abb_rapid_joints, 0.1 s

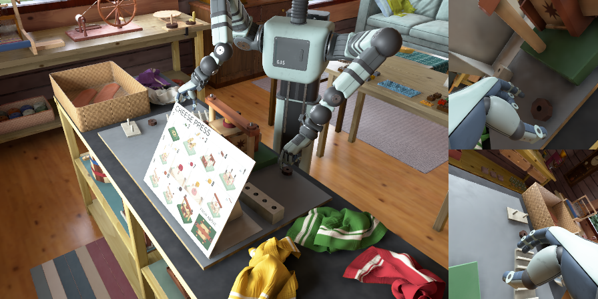R joints 142 8 16 117 57 -18 72, 439 -315 975, 0 0 -100, 7 -100 0, 44, tips 13 11 104, 20 67 105, 6 67 105, -9 34 55. L joints 120 30 29 110 10 11 -55, 513 136 879, 0 -1 -100, -82 58 -1, 40, tips 13 -3 105, 13 -76 105, 5 -37 62, -8 -34 56. Torso joints 737. Base. Camera 1566 372 1633, -76 -35 -55, -42 91 0
T_ROB_R: MoveAbsJ [141.5,7.6,16.4,117.1,56.6,-18.0,71.7], vmax, fine, tool0;
T_ROB_R: g_MoveTo 43.8;
T_ROB_R: Set_thumb [12.8,10.8,104.4];
T_ROB_R: Set_index [20.5,67.0,105.4];
T_ROB_R: Set_middle [5.6,67.4,105.4];
T_ROB_R: Set_ring [-8.7,33.5,55.3];
T_ROB_L: MoveAbsJ [120.0,29.9,28.5,110.1,9.6,11.4,-54.8], vmax, fine, tool0;
T_ROB_L: g_MoveTo 40.5;
T_ROB_L: Set_thumb [12.7,-3.2,104.7];
T_ROB_L: Set_index [12.7,-75.8,105.1];
T_ROB_L: Set_middle [5.1,-36.7,62.2];
T_ROB_L: Set_ring [-8.2,-34.1,55.7];
Set_torso [736.8];
Set_base [0.0,0.0,0.0];

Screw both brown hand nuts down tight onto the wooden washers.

T_ROB_R: MoveAbsJ [141.5,7.5,16.4,117.0,56.6,-18.1,71.7], vmax, fine, tool0;
T_ROB_R: g_MoveTo 43.9;
T_ROB_R: Set_thumb [12.5,10.5,104.4];
T_ROB_R: Set_index [20.4,67.2,105.4];
T_ROB_R: Set_middle [5.5,68.1,105.4];
T_ROB_R: Set_ring [-8.7,33.4,55.3];
T_ROB_L: MoveAbsJ [119.2,29.6,28.4,109.3,8.5,10.4,-56.7], vmax, fine, tool0;
T_ROB_L: g_MoveTo 35.8;
T_ROB_L: Set_thumb [12.7,-7.2,104.7];
T_ROB_L: Set_index [12.7,-69.8,105.1];
T_ROB_L: Set_middle [5.1,-36.7,62.3];
T_ROB_L: Set_ring [-8.2,-34.2,55.8];
